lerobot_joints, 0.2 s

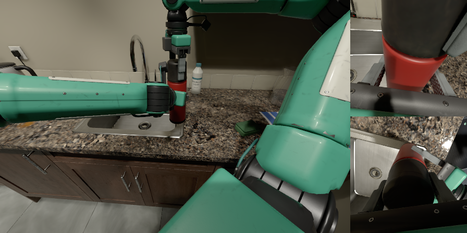R joints -9 134 27 104 135 -90 139, 470 -373 1178, 0 0 -100, -94 35 0, 73. L joints 117 -13 -100 94 -133 40 -95, 468 -375 1081, 46 -77 -44, -86 -51 1, 73. Torso joints 534. Head -41 38. Camera 119 -60 1338, 59 -52 -61, -66 -75 0
{"right_j1.pos": -9.3, "right_j2.pos": 133.7, "right_j3.pos": 26.8, "right_j4.pos": 103.7, "right_j5.pos": 134.6, "right_j6.pos": -90.4, "right_j7.pos": 138.9, "right_grip.pos": 66, "left_j1.pos": 117.0, "left_j2.pos": -12.5, "left_j3.pos": -99.6, "left_j4.pos": 93.9, "left_j5.pos": -132.8, "left_j6.pos": 39.5, "left_j7.pos": -95.4, "left_grip.pos": 66, "t1.pos": 534.5, "pan.pos": -41.0, "tilt.pos": 37.7}

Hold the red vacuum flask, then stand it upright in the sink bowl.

{"right_j1.pos": -12.3, "right_j2.pos": 130.1, "right_j3.pos": 32.7, "right_j4.pos": 103.7, "right_j5.pos": 131.4, "right_j6.pos": -93.5, "right_j7.pos": 113.0, "right_grip.pos": 58, "left_j1.pos": 117.0, "left_j2.pos": -12.0, "left_j3.pos": -100.0, "left_j4.pos": 94.0, "left_j5.pos": -132.0, "left_j6.pos": 36.9, "left_j7.pos": -97.7, "left_grip.pos": 57, "t1.pos": 534.6, "pan.pos": -41.0, "tilt.pos": 37.7}
